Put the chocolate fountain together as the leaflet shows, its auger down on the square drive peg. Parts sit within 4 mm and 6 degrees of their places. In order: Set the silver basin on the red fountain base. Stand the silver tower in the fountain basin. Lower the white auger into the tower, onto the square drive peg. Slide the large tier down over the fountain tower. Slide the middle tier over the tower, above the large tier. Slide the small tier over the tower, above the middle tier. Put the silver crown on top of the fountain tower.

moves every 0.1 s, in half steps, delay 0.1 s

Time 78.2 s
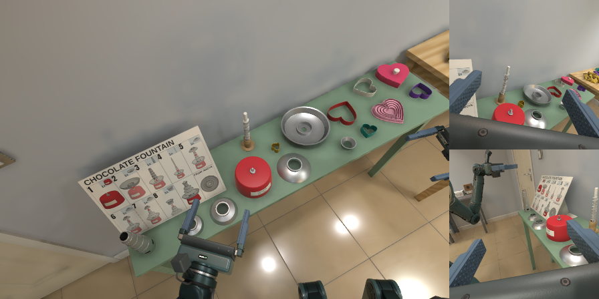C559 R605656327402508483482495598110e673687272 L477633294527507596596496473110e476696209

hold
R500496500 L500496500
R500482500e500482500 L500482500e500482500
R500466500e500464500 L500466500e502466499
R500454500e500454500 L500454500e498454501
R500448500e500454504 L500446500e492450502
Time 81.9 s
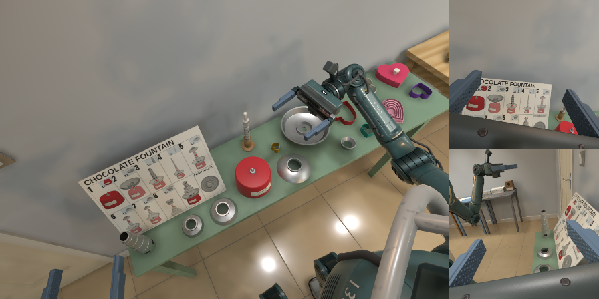C559 R521634347418508443443495582110e607665326 L419611263484507598599496516110e454673186

R517544532498518485500
R520558542498524480500
R525566546498528478500
R527568549498530478500
R528568551498530478500
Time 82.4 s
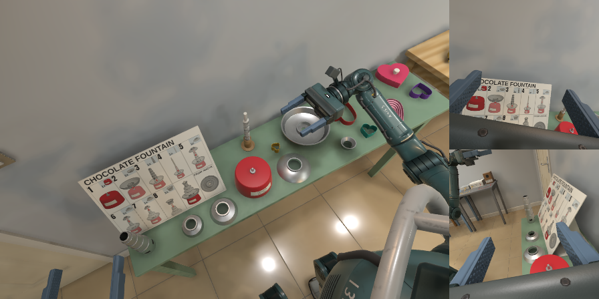C559 R526648357411521461461504592084e617666323 L419611263484507598599496516110e454673186

R528570551500530477500
R530570550499530475500
R530570550497530476500
R530570550497530476500
R531568549498530478500e519502489
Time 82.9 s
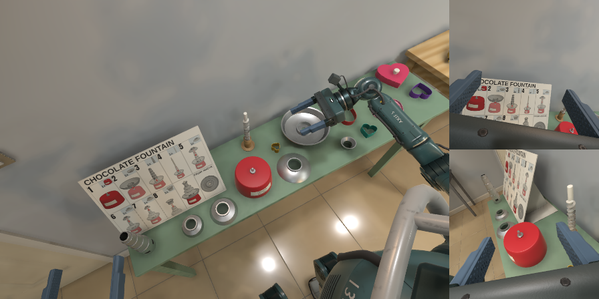C559 R534666370410541486489511599084e626666320 L419611263484507598599496516110e454673186

R531568549500530477500e515502491
R531570549499530475500e513500495
R531568549497530476500
R534570549497530476500
R534568549498530478500
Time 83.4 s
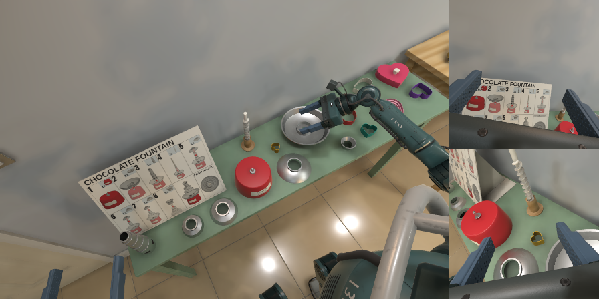C559 R543685384420560509519511598084e629666319 L419611263484507598599496516110e454673186

R533566548500530477500
R535568547499530475500
R535568547497530476500
R533564543498528478500
R531558540499526479500
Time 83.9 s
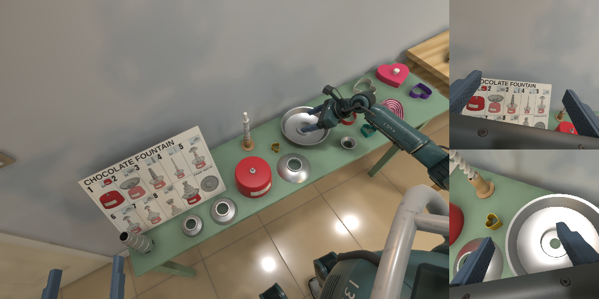C559 R552703396440575527546505588084e627665320 L419611263484507598599496516110e454673186

R523544531500520484500
R517530520498514489500
R508514509500508496500
hold
R500500500
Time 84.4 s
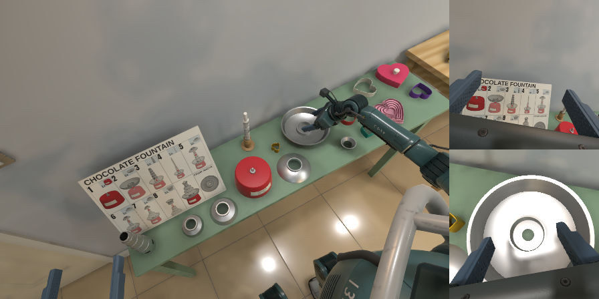C559 R557712402452581534559500581084e624665321 L419611263484507598599496516110e454673186

hold
R498502501
R493514504
R488530507
R484546507
R482552509
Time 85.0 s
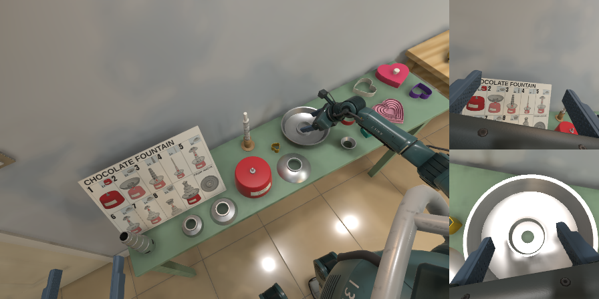C559 R555716403452581534558500581084e620667322 L419611263484507598599496516110e454673186

R488546507
R494534506
R498518501
hold
R500500500
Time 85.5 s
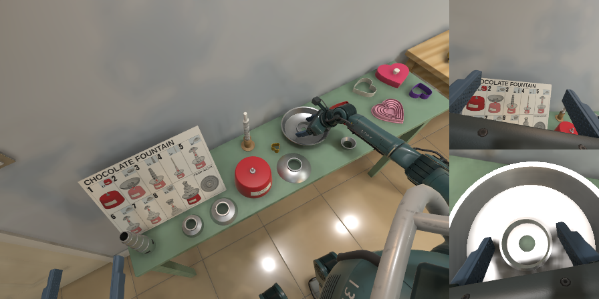C559 R553725405452581534558500581084e616668322 L419611263484507598599496516110e454673186

hold
R500500500500500500460 L500500500500500500460
R500500500500500500460 L500500500500500500460
R500500500500500500460 L500500500500500500460
R500500500500500500460
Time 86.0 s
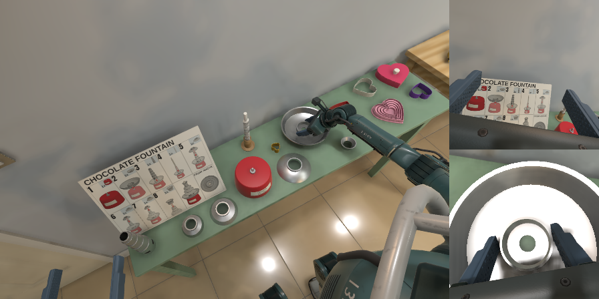C559 R553725405452581534558500581065e616668322 L419611263484507598599496516109e454673186

R500500500500500500490 L500500500500500500460
R500500500500500500490 L500500500500500500464
R500500500500500500490
hold
hold
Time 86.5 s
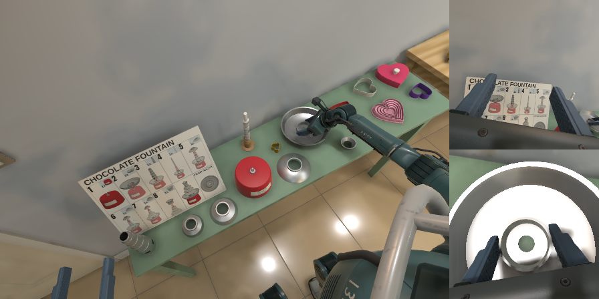C559 R553725405452581534558500581065e616668322 L419611263484507598599496516064e454673186

hold
R500496500 L498504501
R499482498e502500499 L494520506495498499500
R497462495e511498498 L486542511486498497500
R491440477500498500500e526496494 L478570518476496495500
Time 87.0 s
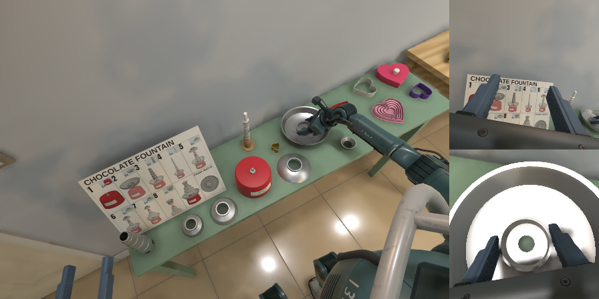C559 R552722404452581534558500581065e616668322 L418615265483512598598496517064e455673185

R486428457500496500500 L469594523469494495500
R478426439500496500500 L466606525465492493500
R473428428500496500500 L464610526465492493500
R471432424500494500500 L466610525464494494500
R471432424500494500500 L466610525463494492500
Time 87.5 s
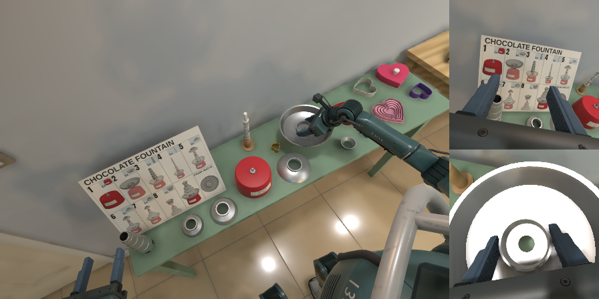C559 R547703388451581533556500583065e626667318 L409642272480542589597496524064e455670180

R466434423498494501500 L466610525463492492500
R459440424498494501500 L468608524465492493500
R447450427500492500500 L469602523466492494500
R433460431500492500500 L470592520469494495500
R417474435500494500500e441520507 L477572516476494495500
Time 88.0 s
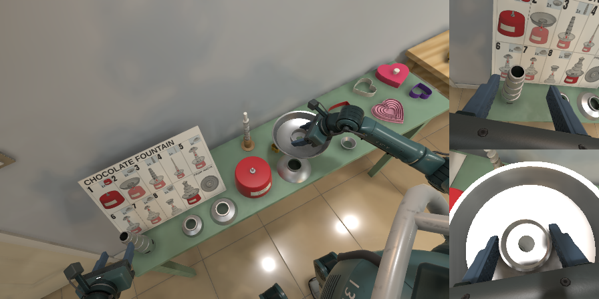C559 R534689369450581530551500586065e625667319 L400670278478569569595499531064e447664181

R410488442500494500500 L485550509484496496500
R408500450500494500500 L493522504492498498500
R406504456498494501500 L498506501
R404506457498494501500
R407506458501494502500
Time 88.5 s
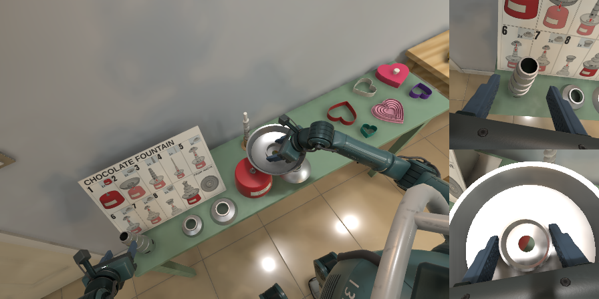C559 R510688355448581527546500589065e604671320 L398677279478574563594500533064e444662183

R414508461501494502500
R430510469500496500500
R457518479
R479524489
R495518496
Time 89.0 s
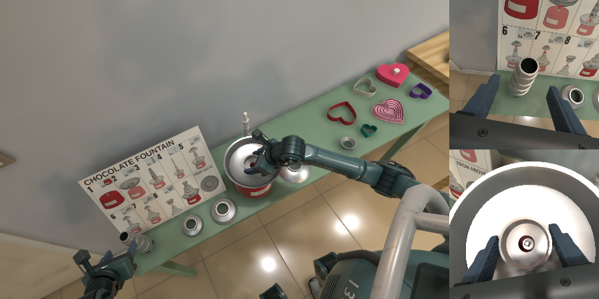C559 R494693348448581525544500590065e592673319 L398677279478574563594500533064e444662183

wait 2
R500498500
hold
R500506500
R500522500501500502500
R501534502e507516484
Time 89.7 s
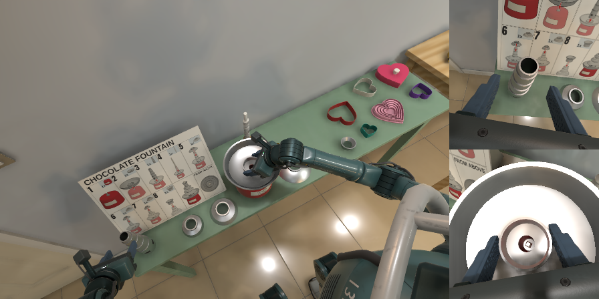C559 R494696348447581526544500590065e592674318 L398677279478574563594500533064e444662183

R501536502
R500532500
R501528497
R502518499
hold
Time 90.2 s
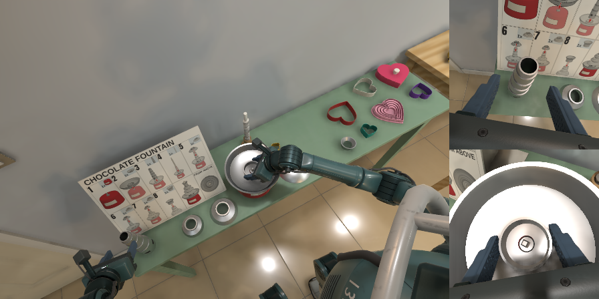C559 R494703348446580526544500590065e593676315 L398677279478574563594500533064e444662183

hold
R500510500499500498519 L497514514495500499500
R500506500 L491530528491500496500
R500502500 L488544542487500494500
R501492502 L487550549485500495500
